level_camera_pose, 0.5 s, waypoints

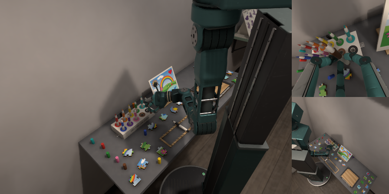R -32 750 808, -61 73 29, 78 61 10, 13, tips 0 -14 151, 17 10 152, -10 6 151. Base. Camera 873, -4 64 77, 100 7 0
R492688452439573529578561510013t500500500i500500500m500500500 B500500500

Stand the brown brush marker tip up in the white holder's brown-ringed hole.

R481691453418544537556578530001t500506497i485492493m508499496 B499500500
